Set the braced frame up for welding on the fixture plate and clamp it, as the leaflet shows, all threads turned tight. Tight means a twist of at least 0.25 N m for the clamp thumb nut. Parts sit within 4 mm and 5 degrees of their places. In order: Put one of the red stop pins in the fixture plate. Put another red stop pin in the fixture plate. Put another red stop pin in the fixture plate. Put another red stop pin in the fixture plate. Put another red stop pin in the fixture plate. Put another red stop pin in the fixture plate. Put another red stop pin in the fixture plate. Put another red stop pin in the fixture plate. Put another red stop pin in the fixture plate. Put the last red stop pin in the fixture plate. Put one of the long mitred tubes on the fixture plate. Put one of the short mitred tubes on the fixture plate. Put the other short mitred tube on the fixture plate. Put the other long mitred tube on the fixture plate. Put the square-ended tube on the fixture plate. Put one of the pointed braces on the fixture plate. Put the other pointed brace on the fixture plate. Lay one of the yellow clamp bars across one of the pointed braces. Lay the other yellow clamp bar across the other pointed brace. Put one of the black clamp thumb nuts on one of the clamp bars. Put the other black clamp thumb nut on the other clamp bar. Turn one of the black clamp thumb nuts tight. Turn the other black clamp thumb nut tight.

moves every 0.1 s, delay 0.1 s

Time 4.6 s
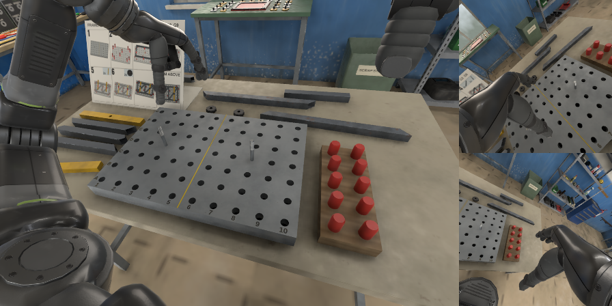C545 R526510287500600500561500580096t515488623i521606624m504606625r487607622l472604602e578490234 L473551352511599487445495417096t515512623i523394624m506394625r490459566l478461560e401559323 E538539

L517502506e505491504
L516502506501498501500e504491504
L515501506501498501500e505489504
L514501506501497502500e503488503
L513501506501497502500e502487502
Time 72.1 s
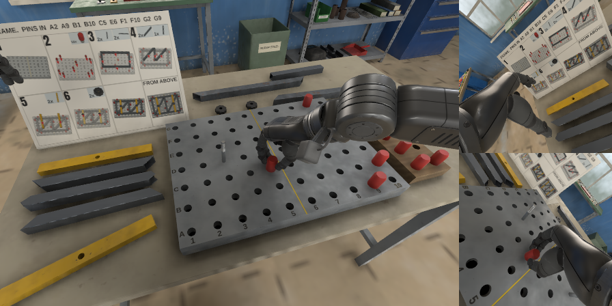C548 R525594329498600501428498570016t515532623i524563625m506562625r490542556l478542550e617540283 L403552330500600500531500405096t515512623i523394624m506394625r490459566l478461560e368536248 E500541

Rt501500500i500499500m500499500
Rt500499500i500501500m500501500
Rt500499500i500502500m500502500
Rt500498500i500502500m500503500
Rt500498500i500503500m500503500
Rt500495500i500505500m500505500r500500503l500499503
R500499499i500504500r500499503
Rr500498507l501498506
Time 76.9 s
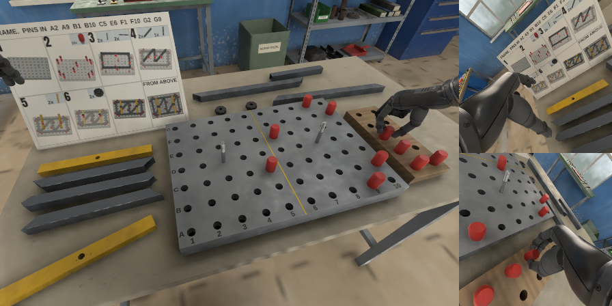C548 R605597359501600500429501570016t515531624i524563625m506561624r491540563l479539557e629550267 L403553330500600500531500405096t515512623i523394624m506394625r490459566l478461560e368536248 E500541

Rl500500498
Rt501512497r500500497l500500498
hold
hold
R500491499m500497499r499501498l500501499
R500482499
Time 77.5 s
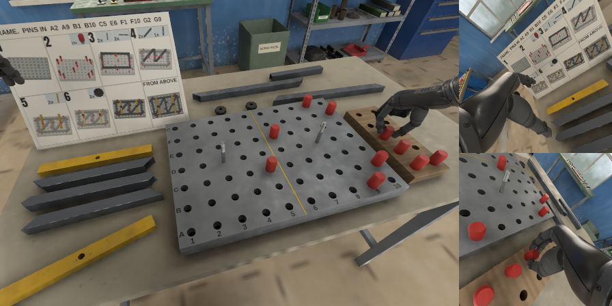C548 R605597359501600500429501570016t515531624i524563625m506561624r491540559l479539553e629550267 L403553330500600500531500405096t515512623i523394624m506394625r490459566l478461560e368536248 E500541

R499475499t501513496m500496499l500501499e499490502
R496472497500499500500t501512496r500501499l500501499e499489500
R485470491500496500500e500490498
R471471484500492500500t502514496i499492497m500495498r500501499l500501499e501492496
R460480477500489500500t502516495i499491497m500494497r500501499e503495493
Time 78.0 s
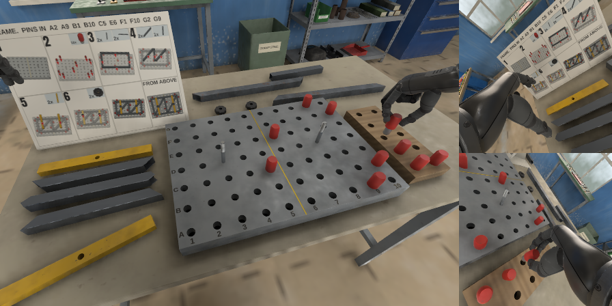C548 R601585357501600500426501567016t515531624i524563625m506562625r490541557l478541551e629546267 L403553330500600500531500405096t515512623i523394624m506394625r490459566l478461560e368536248 E500541

R453490473500488500500t502518494i498490496m500493497e503497494
R451497472500487500500r500501499e503501494
R450497472500486501500t502519494i498488497m500492497e501500498
R450499471499486501500e500500500
R450499471499487501500e498496503
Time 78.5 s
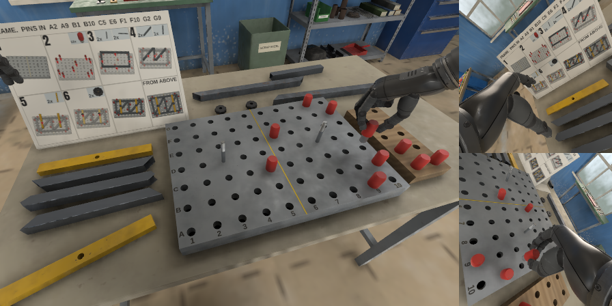C548 R578580343501600500413501549016t515532624i524563625m506562625r490543556l478542551e630544264 L403552330500600499531499405096t515512623i523394624m506394625r490459566l478461560e368536248 E500541

R449499470500486500500
R450498471500486500500
R450499471500486501500
R450499472500487501500
R450499471500487501500e489495518
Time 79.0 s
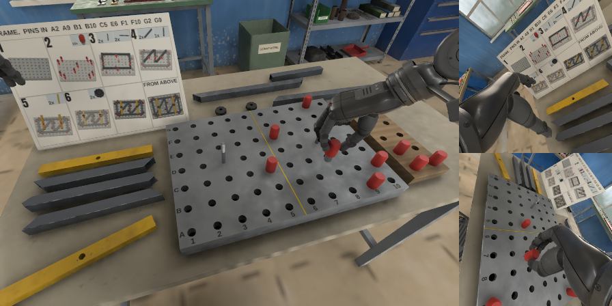C548 R552581329501600500404500527015t514532624i524563626m506562625r490543556l478542551e628544268 L403553330500600500531500405096t515512623i523394624m506394625r490459566l478461560e368536248 E500541

R451498471499487500500e486492521
R450498471499486500500e482492525
R451498472500486501500e479492526
R451500472500487501500e476491527
R451499471500487501500
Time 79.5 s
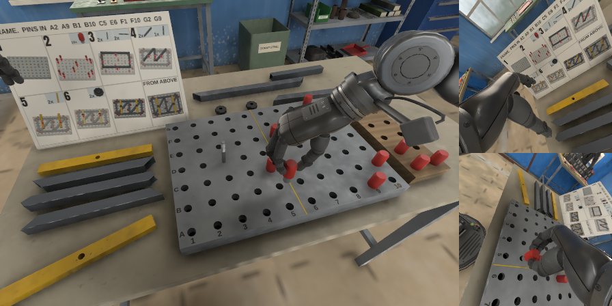C548 R527581314501600500400501504015t514532624i524563626m506562625r490543556l478542551e621540279 L403553330500600500531500405096t515512623i523394624m506394625r490459566l478461560e368536248 E500541

R451499471500487500500
R452499471500486500500
R453501472500487501500e462492528
R457504474500488501500e462494525
R468509480500491501500e469499519
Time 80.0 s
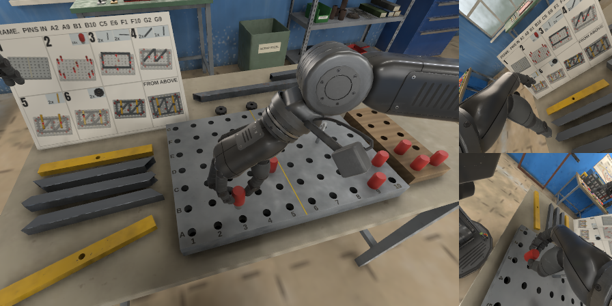C548 R502582300501600500402501480015t514532624i524563626m506562625r490543556l478542551e604536294 L403553330500600500531500405096t515512623i523394624m506394625r490459566l478461560e368536248 E500541

R480513488500494501500e482503512
R492510494e491504506
hold
hold
hold
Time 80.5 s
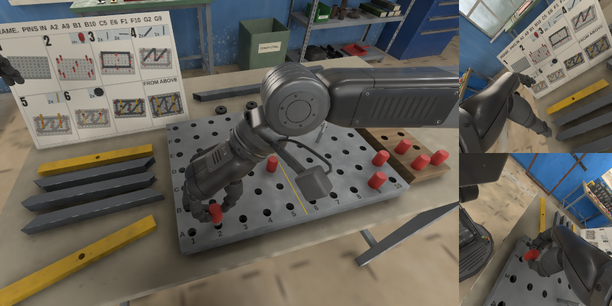C548 R495586295500600500404500473015t514532624i524563626m506562625r490543556l478542551e595536300 L403553330500600500531500405096t515512623i523394624m506394625r490459566l478461560e368536248 E500541

hold
Rt504518494i498488495
hold
R503499499
hold
R502499499
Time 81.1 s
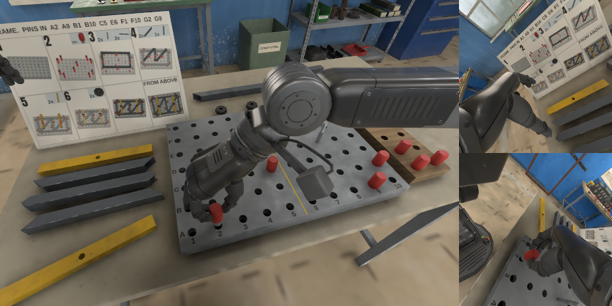C548 R495586295500600500404500473015t515531624i524563625m506561625r490543556l478542551e595536299 L403553330500600500531500405096t515512623i523394624m506394625r490459566l478461560e368536248 E500541

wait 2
R501501499
R501504498501500501500
R502506498
R502506498
R501507499
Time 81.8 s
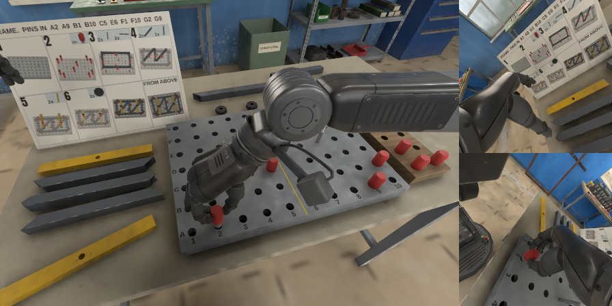C548 R495588295500600501404500473015t515531624i524563625m506561624r490543556l478542551e596537299 L403553330500600500531500405096t515512623i523394624m506394625r490459566l478461560e368536248 E500541

R500509499
R501511499
R501512499
R501508499
hold
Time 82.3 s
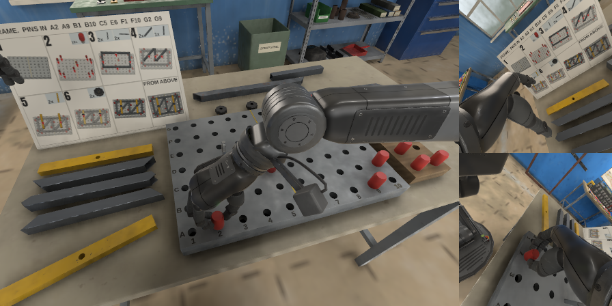C548 R495593295500600501404500473015t516531624i524563625m506561624r490543556l478542551e596540300 L403553330500600500531500405096t515512623i523394624m506394625r490459566l478461560e368536248 E500541

Rt501519494
hold
hold
Rt501510497i499494498m500497498
Rt501500500i500501500m500499500
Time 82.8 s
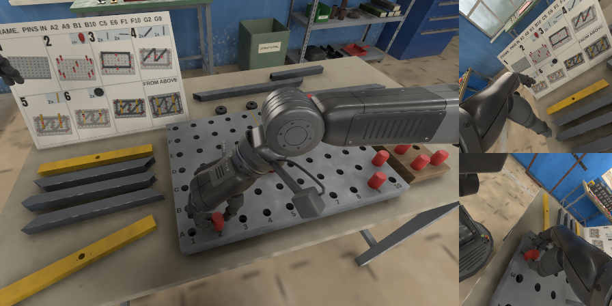C548 R495594295499600501404500473015t515531624i524562625m506561624r490543556l478542551e595541300 L403553330500600500531500405096t515512623i523394624m506394625r490459566l478461560e368536248 E500541

Rt500499500m500501500
Rt500499500i500502500m500502500
Rt500498500i500502500m500502500
Rt500498500i500503500m500503500
Rt500495500i500505500m500506500r500500503l500499503
Ri499504500r500499503
Rm500504501r500498507l501498506
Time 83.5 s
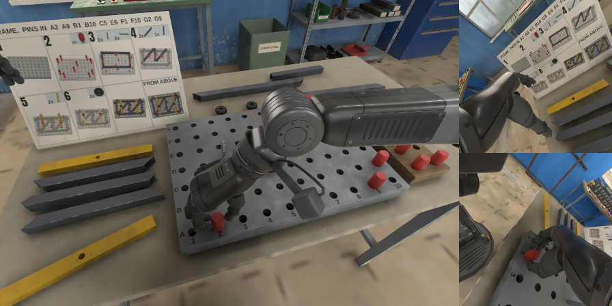C548 R495594295500600501404500473027t515526624i525568625m506567624r490542557l478541552e595541300 L403553330500600500531500405096t515512623i523394624m506394625r490459566l478461560e368536248 E500541

Rr500499504
R501494500r500500504l500500503
R501485499r500500502l500500502
R504475500r500500502l500500502e504488496
R511470502500503500500r500500502e510485491
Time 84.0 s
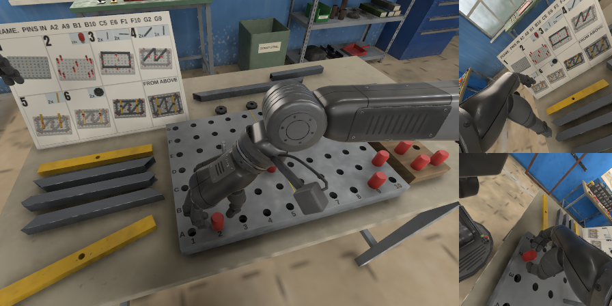C548 R495591295499600501404500473031t515524624i524570625m506569625r490541564l478540558e596540300 L403553330500600500531500405096t515512623i523394624m506394625r490459566l478461560e368536248 E500541

R524473506500508500500t500498500i500502500m500502500r500500502e523488483
R540482511500514500500l500500501e539494472
R552491515499517500500i500501500r500499501e547501464
R556496516500519500500
R557499516500519500500
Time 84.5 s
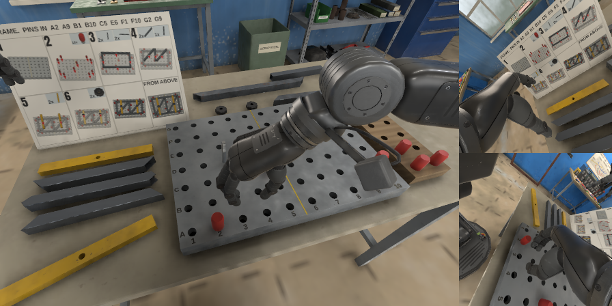C548 R513581301499600500400499493034t515522624i524571625m506571625r490540566l478539560e610535289 L403553330500600500531500405096t515512623i523394624m506394625r490459566l478461560e368535248 E500541

R555499516500519500500
R556499517500519499500
R556499516500519499500e527509457
R556499516500519499500e523509457
R556499517500519500500e519511460
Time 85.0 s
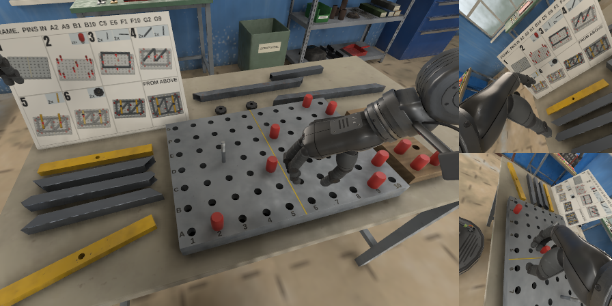C548 R540581310499600501404499527034t515522624i524571625m506571625r490540566l478539560e629541267 L403553330500600500531500405096t515512623i523394624m506394625r490459566l478461560e368536248 E500541

R556500517500519500500e515511464
R555500517500519499500
R555499517500519499500
R556499517500519499500
R556499517500519500500
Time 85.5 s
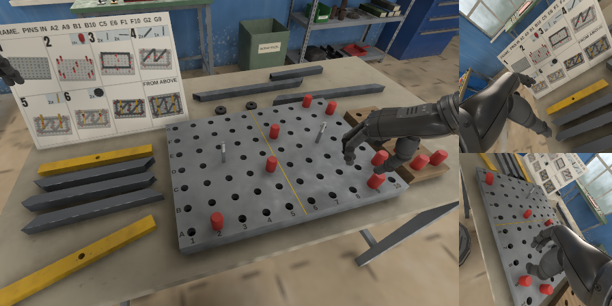C548 R569581319500600501418499558034t515522624i524571625m506571625r490540566l478539560e636547249 L403553330500600500531500405096t515512623i523394624m506394625r490459566l478461560e368536248 E500541

R555499517500519500500
R556499517500519499500
R556499517500520499500
R554499517500519500500
R554499517500519500500
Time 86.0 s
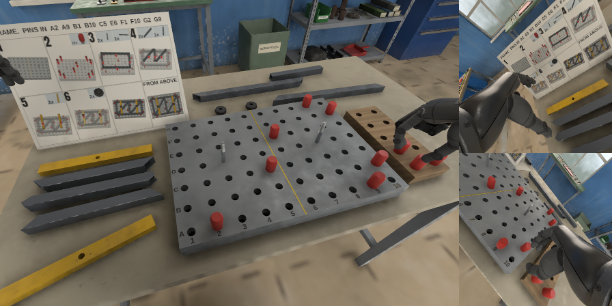C548 R597581328499600500442499582034t515522624i524571625m506571625r490540566l478539560e638550239 L403553330500600500531500405096t515512623i523394624m506394625r490459566l478461560e368536248 E500541

R554500517500519499500
R553502516500519499500
R544507513500515499500
R531513509500511499500
R517512506501506499500
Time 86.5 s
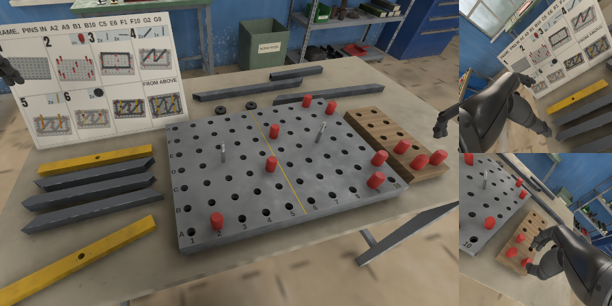C548 R622583336500600500469500595034t515522624i524571625m506571625r490540566l478539560e638551239 L403553330500600500531500405096t515512623i523394624m506394625r490459566l478461560e368536248 E500541

R506507502
hold
R499499499500500500500
hold
hold
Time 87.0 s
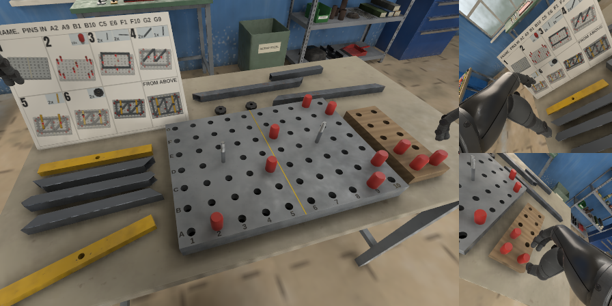C548 R625586337500600500473500596034t515522624i524571625m506571625r490540566l478539560e638551238 L403553330500600500531500405096t515512623i523394624m506394625r490459566l478461560e368536248 E500541

hold
hold
R498498500
R497498500
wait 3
R500506500
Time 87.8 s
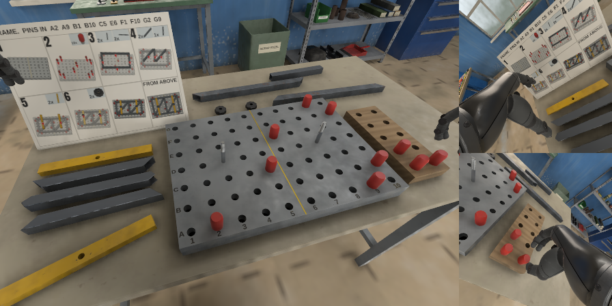C548 R624586337500600500473500596034t515522624i524571625m506571625r490540566l478539560e638551239 L403553330500600500531500405096t515512623i523394624m506394625r490459566l478461560e368536248 E500541

R501513500t500503500i500498500m500497500
R501519499t500508500i500493500m500491500
R500519499t500503500i500497500m500498500
R500517499t501506499i500497500m500497499r500500499l501500499
R500514500t500501500i500499500m500497500r499500500l501500500
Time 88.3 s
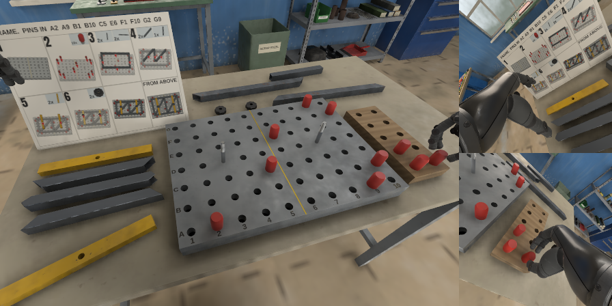C548 R625594338500600500472500596025t515527624i524567625m506566625r490540566l478539560e638552238 L403553330500600500531500405096t515512623i523394624m506394625r490459566l478461560e368536248 E500541

R500508500t500503500i500496500m500495500
R499503500t500497500i500496500m500496500
Ri500496500
Rt501507499i500498500m500497499r501500499l500500499
Rt501516496i499495498m500494497r501500497l500500497
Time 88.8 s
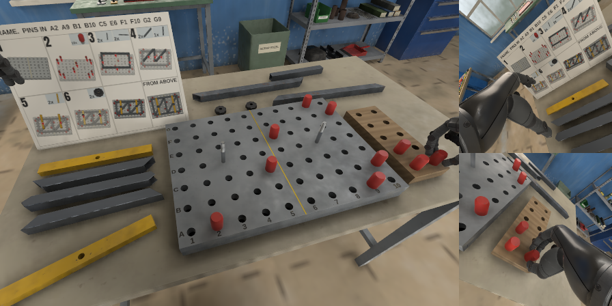C548 R625597338500600500473500596021t515526624i524563625m506562625r490540566l479539560e638552238 L403553330500600500531500405096t515512623i523394624m506394625r490459566l478461560e368536248 E500541

Rt502522494i499492497m500491496
Rr500500497l501500497
Rt501519494i498490497m499490496r500500497l501501498
Rl501501498
Rr500500497l500500498
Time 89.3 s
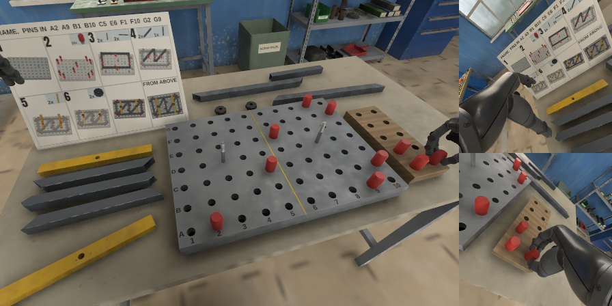C548 R625597337500600500473500596016t516531624i524562625m506561625r491540562l479540555e638552238 L403553330500600500531500405096t515512623i523394624m506394625r490459566l478461560e368536248 E500541

Rm500491496r500500497l500500498
hold
Rr499501498l500501498
R500494499
R500486499
R499478500r500501499l500501499
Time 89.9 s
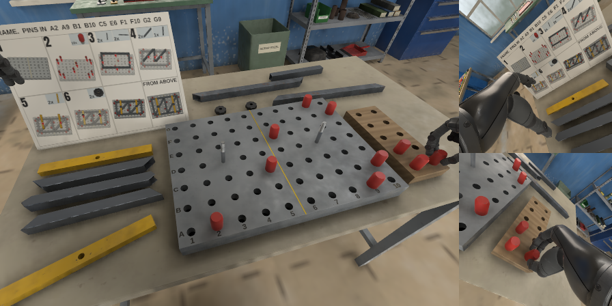C548 R625597337500600500472500596016t516530624i523562625m506560625r490541558l479541552e638552237 L403553330500600500531500405096t515512623i523394624m506394625r490459566l478461560e368536248 E500541

R499473500
R495467501
R488460502r500501499
R476457504
R464460507
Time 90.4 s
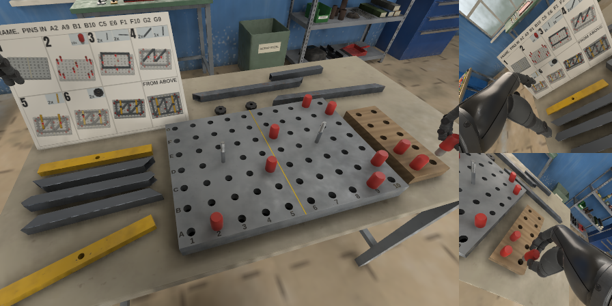C548 R623583338500600500473500596016t516530624i523562625m506560625r490542557l478542551e638551240 L403553330500600500531500405096t515512623i523394624m506394625r490459566l478461560e368536248 E500541

R454467509
R448476510e495488526
R446483511e493488527
R445488511t500520494r500501499e492487530
R443492511e489488531
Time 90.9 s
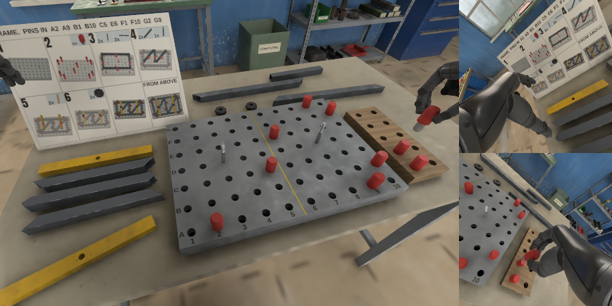C548 R601568343500600500473500596016t516530624i523562625m506560625r490542556l478542551e635546251 L403553330500600500531500405096t515512623i523394624m506394625r490459566l478461560e368536248 E500541

R444495511e487488531
R443497511e484488533
R444499510e481489534
R444499510e478488535
R443499511
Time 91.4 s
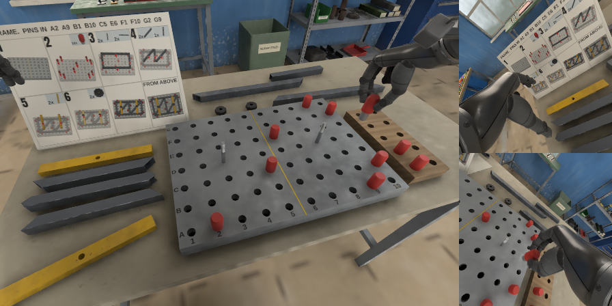C548 R572566348500600500473500596016t515531624i523562625m506561625r490543556l478542551e628540268 L403553330500600500531500405096t515512623i523394624m506394625r490459566l478461560e368536248 E500541

R444498511
R444498510
R444498510e465487535
R444498511e461486533
R445498511
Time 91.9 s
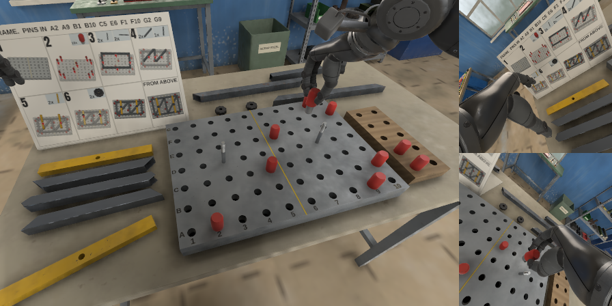C548 R543566354500600500473500596016t515531624i523562625m506561625r490543556l478542551e613534285 L403553330500600500531500405096t515512623i523394624m506394625r490459566l478461560e368536248 E500541

R444499510
R445499510
R447500510
R449502510e454494520
R450504509e454496517
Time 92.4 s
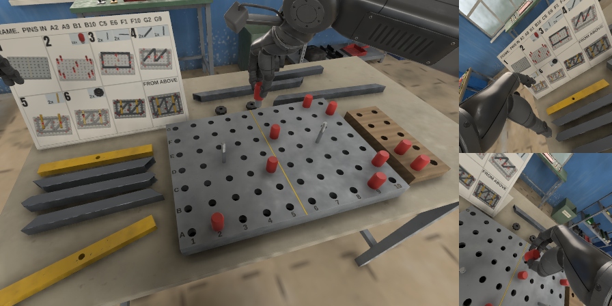C548 R514566359500600500473500596016t515531624i523562625m506561625r490543556l478542551e591531300 L403553330500600500531500405096t515512623i523394624m506394625r490459566l478461560e368536247 E500541

R451505509e452497515
R453508509
R456510509
R459515508
R464520506
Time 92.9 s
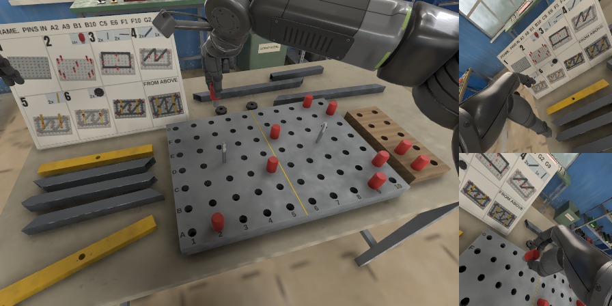C548 R490571364500600500473500596016t515531624i523562625m506561625r490543556l478542551e568530306 L403553330500600500531500405096t515512623i523394624m506394625r490459566l478461560e369536247 E500541

R470525505
R478527504e477513503
R488526502e485512503
R495520500e493510502
R499510499e497506501
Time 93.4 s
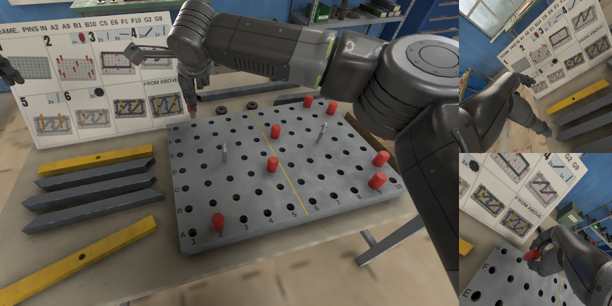C548 R475583367500600500473500596016t515531624i523562625m506561625r490543556l478542551e555537309 L404553330500600500531500405096t515512623i523394624m506394625r490459566l478461560e369535247 E500541

hold
hold
hold
hold
Rt500520493i499491497m500491497
R503498498
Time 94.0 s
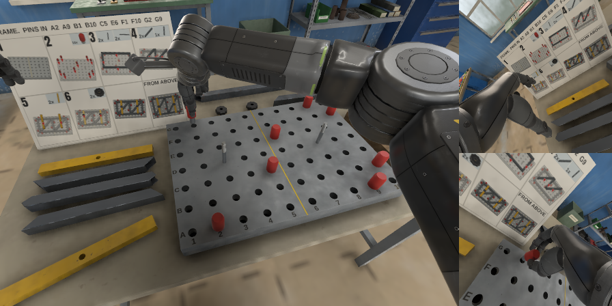C548 R475587367500600500473500596016t515531624i523562625m506561625r490543556l478542551e554538309 L404553330500600500531500405096t515512623i523394624m506394625r490459566l478461560e369536247 E500541

hold
hold
hold
R501500498500501499500
R501502497501501498500
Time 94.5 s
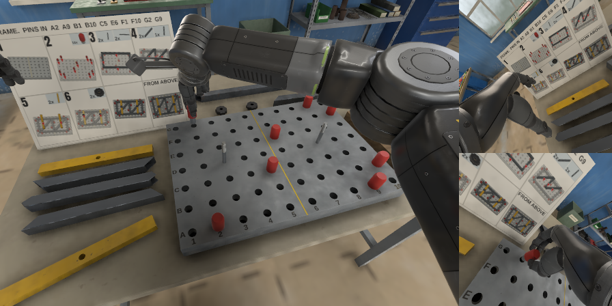C548 R475587367500600500473500596016t514531624i524562625m506561626r490543556l478542551e555538309 L404553330500600500531500405096t515512623i523394624m506394625r490459566l478461560e369536247 E500541

R501505497
R501506498
R501507499
R501508499
R501511499
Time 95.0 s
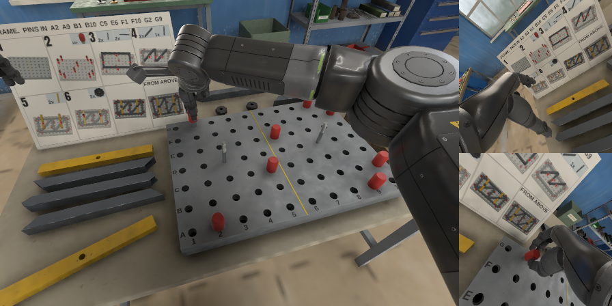C548 R475590367502600501473499596016t514531624i524562625m506561626r490543556l478542551e554539309 L404553330500600500531500405096t515512623i523394624m506394625r490459566l478461560e369536247 E500541

R501513498
R501508499
hold
R501498499
Rt502519493m500490495
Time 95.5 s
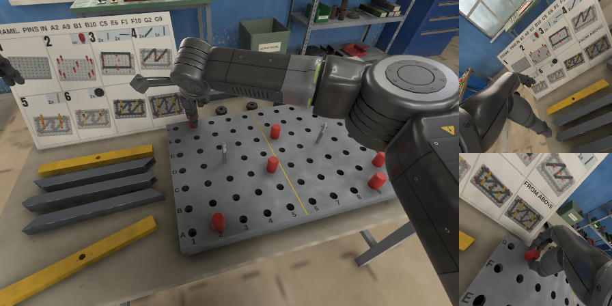C548 R475595367502600501473499596016t514531624i524562625m506561626r490543556l478542551e554542310 L404553330500600500531500405096t515512623i523394624m506394625r490459566l478461560e369536247 E500541

hold
R501499499t501510497i499495499m500495498
Rt499500500i499500500m499500500
Rt499499500i500501500m500501500
Rt500499500i500502500m500502500
Rt500499500i500502500m500502500
Rt500498500i500503500m500503500
Rt500494500i500505500m500507500r500499504l500498502
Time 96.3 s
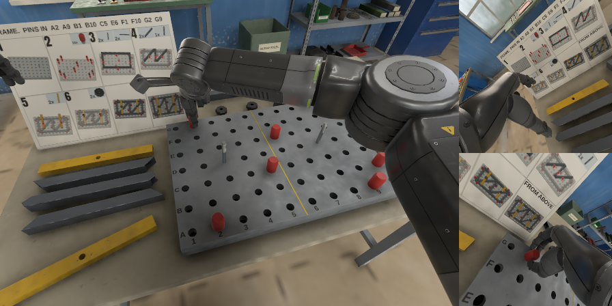C548 R475595367502600501473499596021t514528624i524565625m506563625r490543556l478542551e554542310 L404553330500600500531500405096t515512623i523394624m506394625r490459566l478461560e369536248 E500541

Rt501495500i500504500r500499503l501498503
Rt501497500m500504500r500498507l501498506
Rr500499504
R501493499
R501485499r500500502l500500502
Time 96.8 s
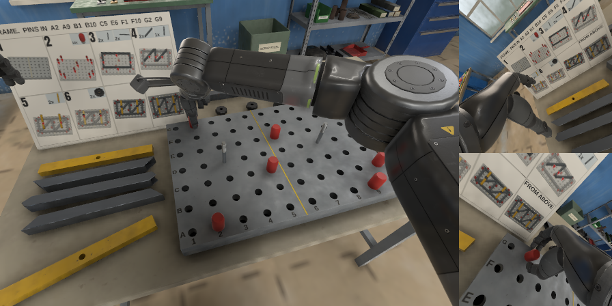C548 R475595367502600501473499596031t515524624i524570625m506570626r490541562l479539557e554542310 L404553330500600500531500405096t515512623i523394624m506394625r490459566l478461560e369536248 E500541

R503475499500499500500l500500502
R506468498r500500502e503483497
R517466496500497500500t500499500i500502500m500501500r500500502e515482497
R533469494500495500500e533485496
R547477492500493500500i500501500m500501500e549492494
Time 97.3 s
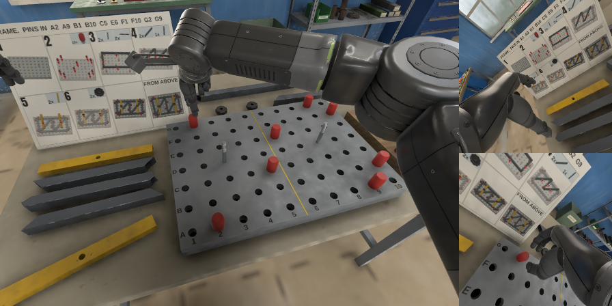C548 R478583366502600501471499596032t515523624i524570625m506570626r490541565l479539559e557536309 L404553330500600500531500405096t515512623i523394624m506394625r490459566l478461560e369535247 E500541

R554485491500491501500e555496491
R556492490500490501500
R557497490499491500500
R556500489499491500500
R556499490499491500500
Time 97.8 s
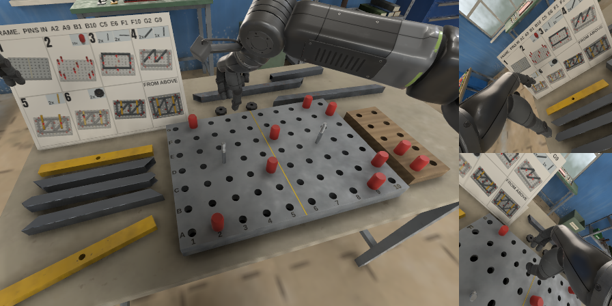C548 R503576362501600502458499591033t515523624i524571625m506571626r490541566l479539559e584535304 L403553330500600500531500405096t515512623i523394624m506394625r490459566l478461560e368536248 E500541

R556499490499490500500e546506476
R557499490499490500500
R557499489499491500500
R557499489499491500500
R557499490500491500500
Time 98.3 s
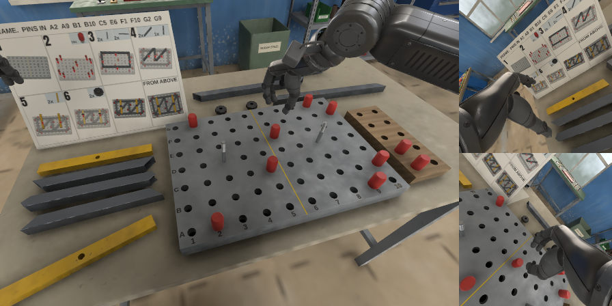C548 R532576357501600501443500582033t515523624i524571625m506571626r490541566l479539559e608539291 L403553330500600500531500405096t515512623i523394624m506394625r490459566l478461560e368536247 E500541

R556499490500490500500
R556499490499490500500e526506470
R556499490499490500500
R556498490500491500500
R556500490499491500500
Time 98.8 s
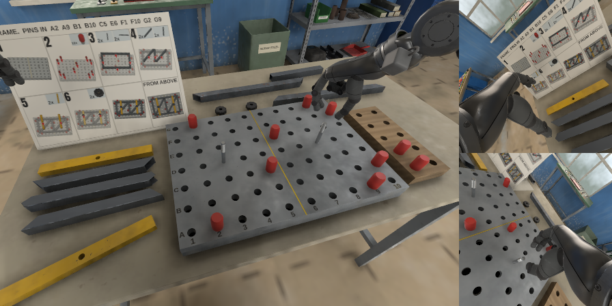C548 R560576353500600501430500572033t515523624i524571625m506571626r490541566l479539559e623545276 L403553330500600500531500405096t515512623i523394624m506394625r490459566l478461560e368536248 E500541

R556499491499491500500
R555499490499490500500
R554501490500491500500
R551502490500491500500
R547507491500492499500e505501490
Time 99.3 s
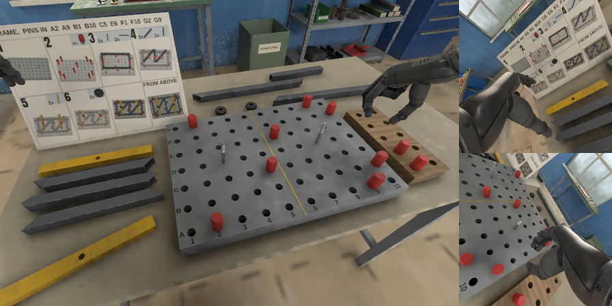C548 R588576349500600500420500559033t515523624i524571625m506571626r490541566l479539559e630549266 L403553330500600500531500405096t515512623i523394624m506394625r490459566l478461560e368536248 E500541

R544512492500492499500
R535517493500494500500
R522521495499496500500
R511518497
R503509499
